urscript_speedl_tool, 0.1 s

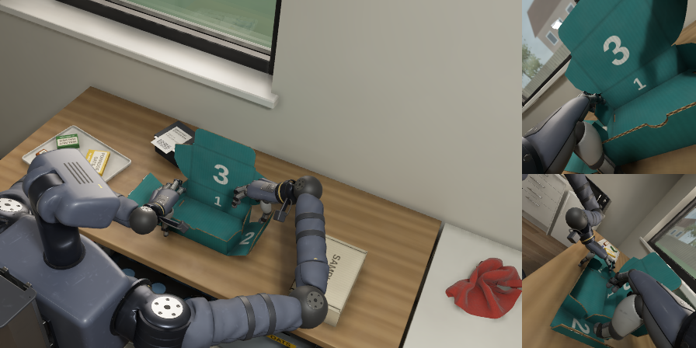R 69 1231 1105, -22 97 13, -84 -25 47, 68, tips 15 6 124, 23 90 126, 6 88 125, -10 40 66, -22 39 59. L -148 1344 1190, 11 92 37, -25 38 -89, 96, tips 16 26 115, 21 -117 117, 4 -129 111, -13 -115 117, -28 -111 97. Base. Camera 2160, 6 70 71, 100 -8 0

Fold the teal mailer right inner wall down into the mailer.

speedl(in_tool([-0.003, -0.107, -0.039, -0.26, 0.01, -0.09]), a=5) # right
rq_move(98) # right
set_thumb([0.001, 0.010, 0.000]) # right
set_index([0.000, 0.000, 0.000]) # right
set_middle([0.000, -0.016, 0.000]) # right
set_ring([0.000, 0.000, 0.000]) # right
set_little([0.000, 0.000, 0.000]) # right
speedl(in_tool([0.000, 0.000, 0.000, 0.00, 0.00, 0.00]), a=5) # left
rq_move(0) # left
set_thumb([0.000, 0.000, 0.000]) # left
set_index([0.000, 0.000, 0.000]) # left
set_middle([0.000, 0.000, 0.000]) # left
set_ring([0.000, 0.000, 0.000]) # left
set_little([0.000, 0.000, 0.000]) # left
set_base([0.000, 0.000, 0.00])
